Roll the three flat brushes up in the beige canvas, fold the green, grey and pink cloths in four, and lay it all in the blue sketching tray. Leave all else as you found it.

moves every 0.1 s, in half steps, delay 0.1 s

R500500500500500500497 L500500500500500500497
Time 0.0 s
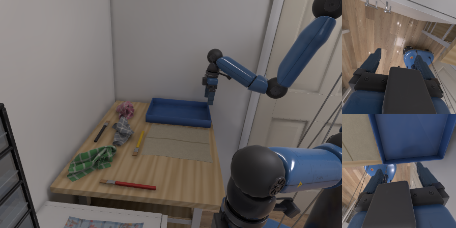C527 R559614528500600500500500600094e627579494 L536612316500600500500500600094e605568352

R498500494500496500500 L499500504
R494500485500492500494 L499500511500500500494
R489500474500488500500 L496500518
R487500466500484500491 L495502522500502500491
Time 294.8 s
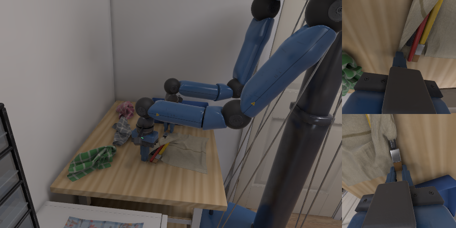C527 R508642492499600500406499534019e586587508 L483645437500600500592500462000e559577415

R503500510
R503500510
R503500510
R503500510
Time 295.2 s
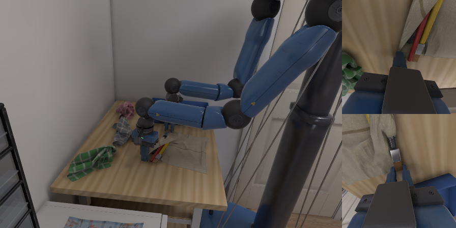C527 R508642493499600500406499534019e587587508 L483645437500600500592500462000e559577415

R502500508
R502500508
hold
R502500506
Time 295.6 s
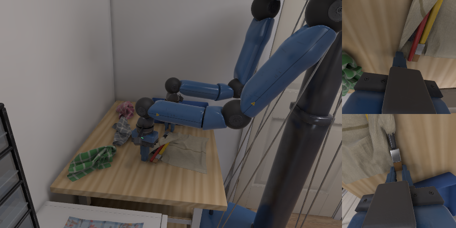C527 R509642494499600500406499534019e588587509 L483645437500600500592500462000e559577415

hold
hold
R501500502
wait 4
R501498502
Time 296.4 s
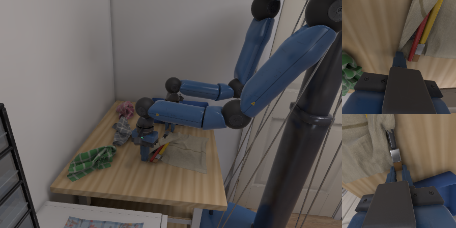C527 R509642495499600500406499534019e588587509 L483645437500600500592500462000e559577415

R502496506
R502494508
R503494510
R503494510
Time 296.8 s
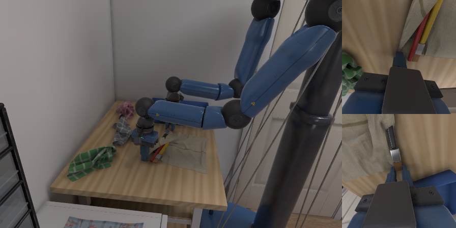C527 R509641496499600500406499534019e588587509 L483645437500600500592500462000e559577415

R503494512
R505492511
R505492511
R503494512
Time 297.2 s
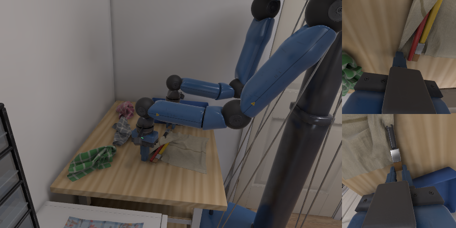C527 R510640497499600500406499534019e589587509 L484645437501600500592500462000e559577415

R503494512
R503492512
R503492512
R503492512
